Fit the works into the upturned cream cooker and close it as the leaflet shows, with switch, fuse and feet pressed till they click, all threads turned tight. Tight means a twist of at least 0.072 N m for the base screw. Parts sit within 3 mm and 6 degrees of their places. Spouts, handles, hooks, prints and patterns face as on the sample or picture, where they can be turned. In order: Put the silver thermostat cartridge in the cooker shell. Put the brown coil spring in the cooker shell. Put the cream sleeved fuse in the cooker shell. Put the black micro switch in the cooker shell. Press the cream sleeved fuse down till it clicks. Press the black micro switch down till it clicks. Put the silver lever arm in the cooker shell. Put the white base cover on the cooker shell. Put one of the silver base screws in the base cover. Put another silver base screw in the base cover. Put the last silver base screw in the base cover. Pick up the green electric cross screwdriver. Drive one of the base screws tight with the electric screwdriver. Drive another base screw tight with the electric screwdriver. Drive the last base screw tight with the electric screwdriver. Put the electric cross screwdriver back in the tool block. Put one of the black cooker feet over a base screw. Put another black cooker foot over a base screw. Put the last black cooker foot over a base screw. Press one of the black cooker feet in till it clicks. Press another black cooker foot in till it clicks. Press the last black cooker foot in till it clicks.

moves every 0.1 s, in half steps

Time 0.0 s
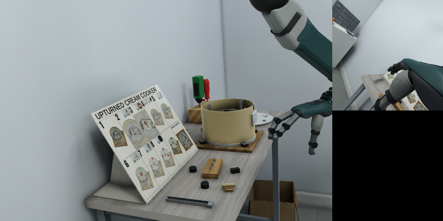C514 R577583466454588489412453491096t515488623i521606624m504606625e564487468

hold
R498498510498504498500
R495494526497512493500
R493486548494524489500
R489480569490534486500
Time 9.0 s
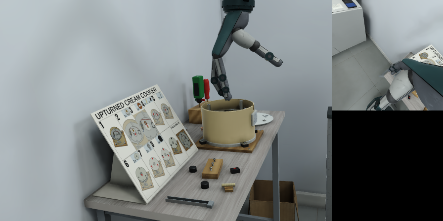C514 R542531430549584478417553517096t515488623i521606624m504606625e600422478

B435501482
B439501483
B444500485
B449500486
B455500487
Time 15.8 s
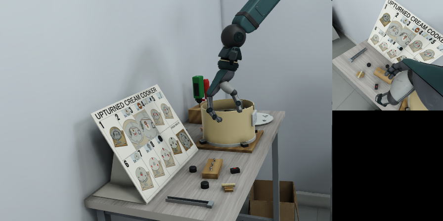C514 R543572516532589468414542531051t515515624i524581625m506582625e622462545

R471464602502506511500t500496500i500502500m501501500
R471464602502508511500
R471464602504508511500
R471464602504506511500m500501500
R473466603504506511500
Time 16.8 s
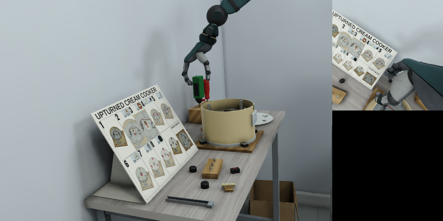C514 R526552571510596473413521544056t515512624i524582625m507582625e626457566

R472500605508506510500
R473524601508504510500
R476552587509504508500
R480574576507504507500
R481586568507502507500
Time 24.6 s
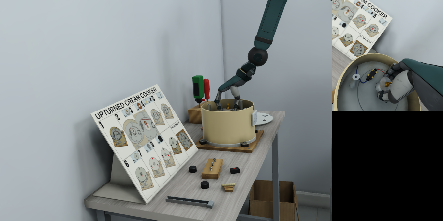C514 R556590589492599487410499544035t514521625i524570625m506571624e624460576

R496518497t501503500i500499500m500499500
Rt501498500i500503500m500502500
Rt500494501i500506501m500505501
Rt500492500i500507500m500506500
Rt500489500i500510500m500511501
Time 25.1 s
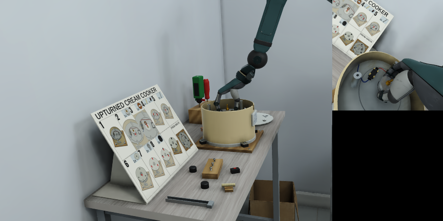C514 R555592589493599487410499544037t515520625i524572625m506572624e623461576

Rt500490500m500512501
Rt500492500m500511501
Rt500498500m501509501
Rt500502500
Rt500503500
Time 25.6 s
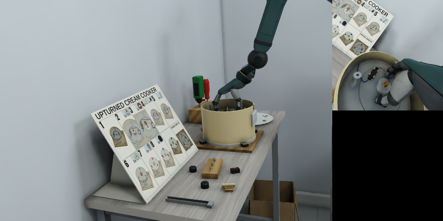C514 R555592589492599487410499544058t515510624i524580625m506584625e623461576

Rm500503501
Rm500502501
Rt500502500i500499500m500501501
Rt500507499i500497500m500497500
R500500498t501513499i500494500m499494500
R500490498t500499500i500501500m500496500
R500476498
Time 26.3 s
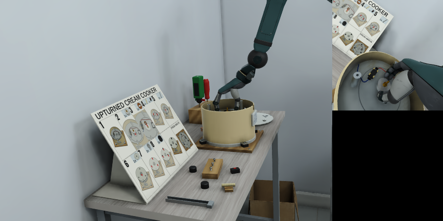C514 R555591589493599487410499544044t516520624i524577625m506580625e623461576

R502462498t500492500
R507454495t500496500
R511460494t500499500
R511474494
R507488497
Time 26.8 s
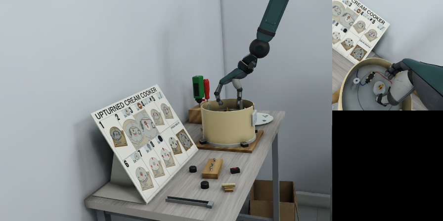C514 R557582588492599487410499544053t515513624i524580625m507580625e631454574

hold
hold
hold
Rt500497501i499504501m499496499
Rt500490501i497512501m498483489
Rt500482500i494518500m498469471
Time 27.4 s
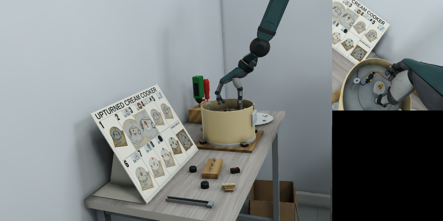C514 R557581588493599487410499544057t515507625i522589626m505568618e631454573

Rt500479498i494518498m500469458
Ri495513498m500484465
Ri498507498m501494479
Ri498503499
Rm501499496
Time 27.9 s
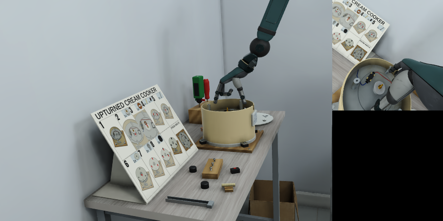C514 R557581588493599487410499544072t515488623i516606624m506544575e631454573

hold
Rm500500499
hold
Rt500504501i500496501
R497496507498502500500t500516501i500482502
R490492521498508500500
R481490539494516501500t500512500i500487500
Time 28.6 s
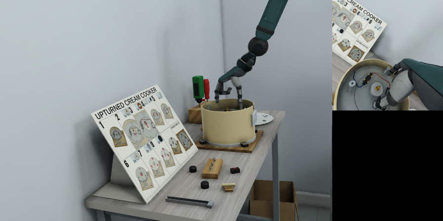C514 R556580591492599486412500548049t515502624i515589626m506544574e631454574

R473488556491522502500t500511500i500489500
R466488573489528502500t500514500i500488500
R462490586487532504500t500513500i500488500
R458496594487534504500t500511500i500488500
R458500596487534506500t500509500i500495500
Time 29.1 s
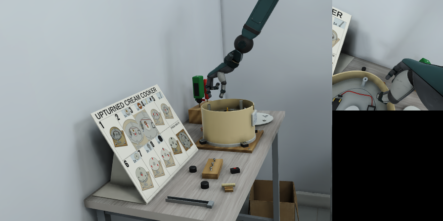C514 R545578611484596477429505570024t515519624i515572626m506544574e628458582

R460510592487532506500t500507500i500495500
R463524589487530506500t501504499i501492499m500500499
R470548576489526504500t500499500i500498500m501500500
R477574557493518505500t501508498i501491498m500500499
R488590532497510504500t500499500i499501500m500500501
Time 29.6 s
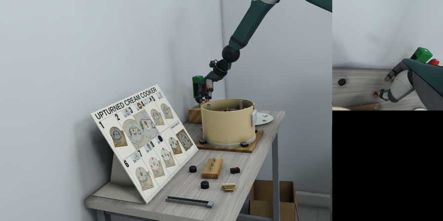C514 R536591630475593472447511584012t516527624i516564625m506543574e620472593

R497596514t500507499i500493499m499500500
R501590504t499498501i499504501m500500501
R502578502
R502560502
R502540500
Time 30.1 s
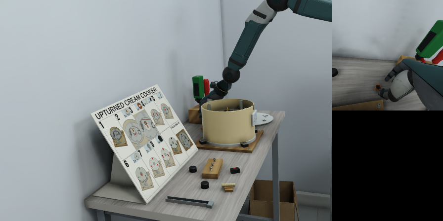C514 R536610631475593473447511584014t515526624i515567625m506543575e612488598

R502520500
hold
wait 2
R500500500
R496502497
R487504494500498500500
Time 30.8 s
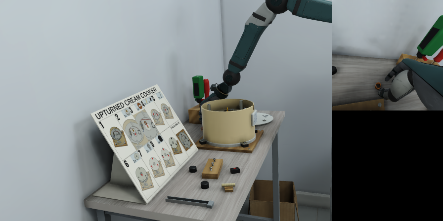C514 R536613631475593473447510584015t515526624i515567625m506544575e611490599

R482510488
R485518491500498500500
R491524494
R496524497
R500520498
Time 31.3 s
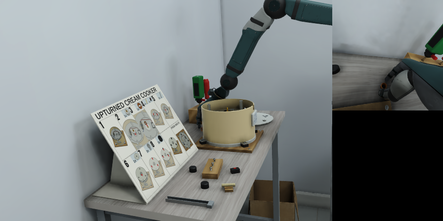C514 R533618629475593472446511583015t515526624i515567625m506544575e609495598

R500510500
hold
hold
Rt500506500i500496500
hold
Ri500496500
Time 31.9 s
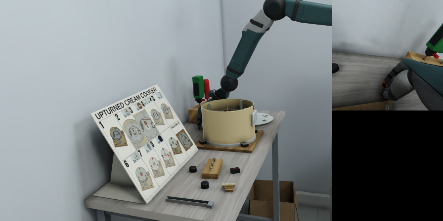C514 R533619630475593472446510583010t515530624i515565625m506543575e608496598

Rt500504500i500496500
Rt500504500i500496500
Rt500502500i500497500
Rt500503499i500496499m500500499
Rt501504498i501495498m500500497
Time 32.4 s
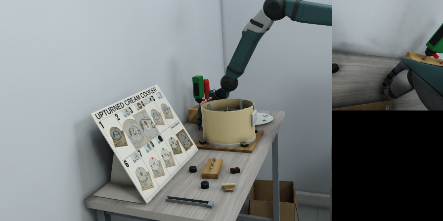C514 R532619630475593472446510583006t515532625i515562626m506543574e608496598

R501498496t501507498i501493498
R500484498m500500497
R500470500t500505499i500496499m500500497
R500464500m500500497
R500470498m500500497
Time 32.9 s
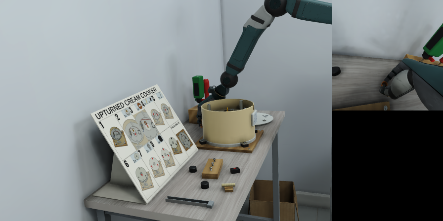C514 R533614629475593472446510583005t515533624i515562625m507544570e610492598

hold
R500496500
hold
hold
R503484494
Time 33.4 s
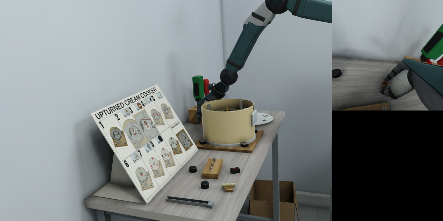C514 R533612629475593472446511583005t515533624i515562625m507544568e610490597

R504466491500498500500
R507444485
R512426480
R515410476500498500500
R515400472
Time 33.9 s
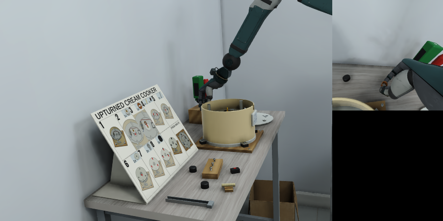C514 R536592624475593472444510583005t515533624i515562625m507544568e616476593

R518398467500496500500
R522406459500496500500
R534430439498494500500
R543456421498492500500i501494499
R549484410498490500500t501506499m500500499
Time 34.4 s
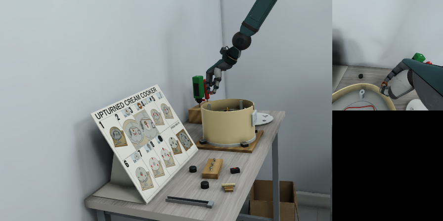C514 R545573609476592470440510579005t515533624i515561626m507544568e629458582

R550506406498488500500
R544518415500488502500
R538524430500490502500m500500499
R526522448498492500500t501505499i501495498
R515518464t501504499
